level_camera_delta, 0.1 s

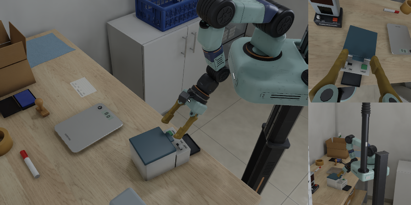R 63 647 580, -57 76 -32, -48 0 88, 60. Camera 796, 0 68 73, 100 -1 0

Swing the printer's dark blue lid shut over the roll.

R504463502507501487518
